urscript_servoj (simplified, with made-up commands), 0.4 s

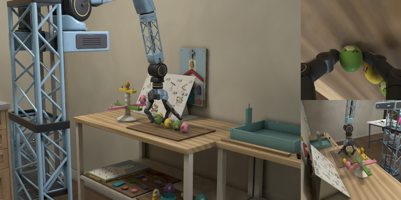R joints -21 70 -5 98 20 12 34, 659 191 54, 1 0 -100, 83 -56 1, 38, tips 0 -32 176, 30 119 162, 0 29 178, -30 122 159. Torso joints 863. Camera -668 -1558 527, 58 80 -16, 81 -59 -1
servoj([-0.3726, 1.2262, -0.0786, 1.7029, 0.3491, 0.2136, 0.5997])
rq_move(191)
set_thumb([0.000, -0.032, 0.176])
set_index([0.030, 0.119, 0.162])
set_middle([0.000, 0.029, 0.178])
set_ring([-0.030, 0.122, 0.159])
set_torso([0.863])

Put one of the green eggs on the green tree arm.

servoj([-0.4646, 1.0857, -0.1095, 1.7627, 0.3157, 0.3018, 0.5971])
rq_move(218)
set_thumb([0.000, -0.026, 0.175])
set_index([0.030, 0.111, 0.169])
set_middle([0.000, 0.021, 0.176])
set_ring([-0.030, 0.108, 0.170])
